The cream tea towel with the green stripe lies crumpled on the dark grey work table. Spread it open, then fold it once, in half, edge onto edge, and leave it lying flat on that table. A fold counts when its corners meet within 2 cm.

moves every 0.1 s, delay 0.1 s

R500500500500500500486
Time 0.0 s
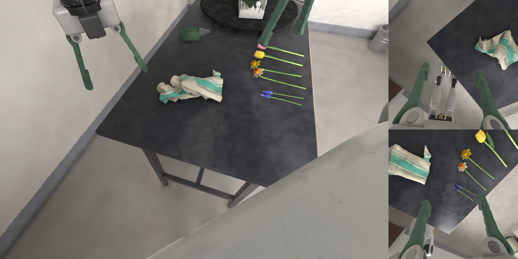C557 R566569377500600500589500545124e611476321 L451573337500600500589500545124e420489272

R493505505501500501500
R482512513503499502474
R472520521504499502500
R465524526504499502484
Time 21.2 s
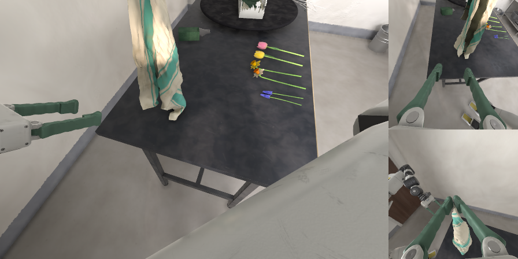C557 R474496352407534485485500599002e615492330 L437576312536564567588500453060e350514215

hold
hold
hold
hold
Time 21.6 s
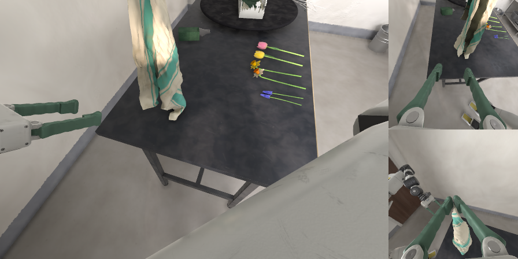C557 R474496352407534485485500599002e615492330 L437576312536564567588500453060e350514215

hold
hold
hold
hold
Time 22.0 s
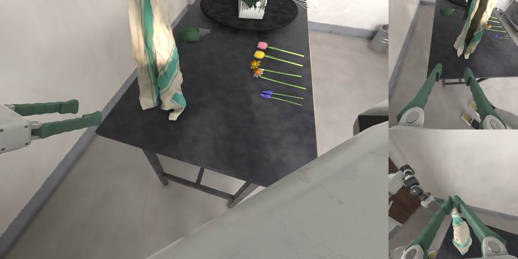C557 R474496352407534485485500599002e615492330 L437576312536564567588500453060e350514215

hold
hold
hold
hold
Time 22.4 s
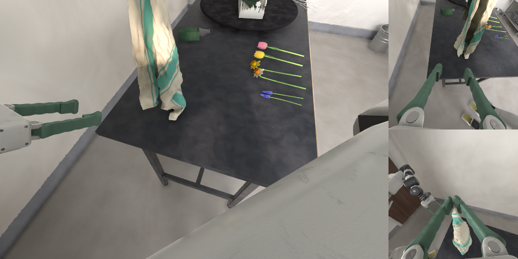C557 R474496352407534485485500599002e615492330 L437576312536564567588500453060e350514215

hold
hold
hold
hold
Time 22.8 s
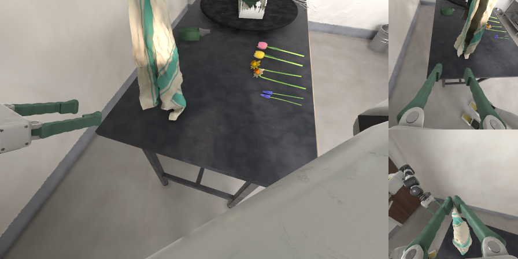C557 R474496352407534485485500599002e615492330 L437576312536564567588500453060e350514215

hold
hold
hold
hold
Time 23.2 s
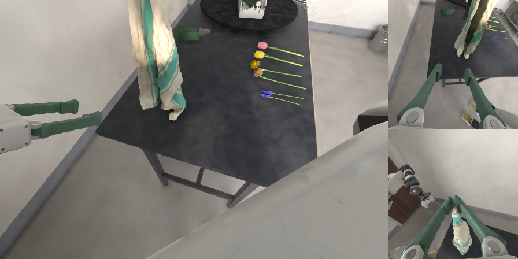C557 R474496352407534485485500599002e615492330 L437576312536564567588500453060e350514215

hold
hold
hold
hold
